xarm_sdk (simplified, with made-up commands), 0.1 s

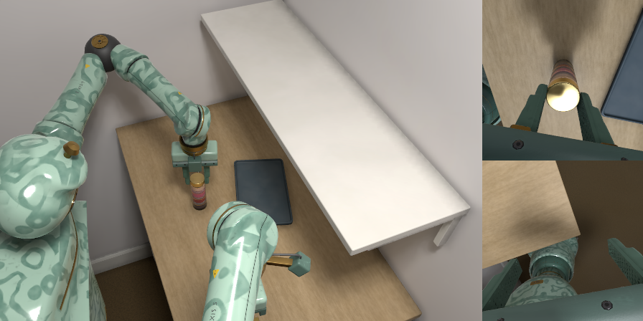R 432 -182 323, 0 0 -100, 0 -100 0, 110. L 430 279 117, -1 0 -100, 98 -18 -1, 39. Base. Camera 348 -500 1033, 17 65 -74, 97 -24 1
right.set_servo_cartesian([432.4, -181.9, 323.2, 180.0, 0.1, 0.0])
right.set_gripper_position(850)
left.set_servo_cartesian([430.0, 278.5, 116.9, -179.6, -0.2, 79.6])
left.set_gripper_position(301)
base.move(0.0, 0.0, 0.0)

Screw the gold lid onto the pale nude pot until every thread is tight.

right.set_servo_cartesian([432.5, -181.9, 323.1, 180.0, 0.0, 0.0])
left.set_servo_cartesian([430.5, 277.9, 115.9, -179.5, -0.2, 79.5])
left.set_gripper_position(248)
base.move(0.0, -0.1, 0.0)
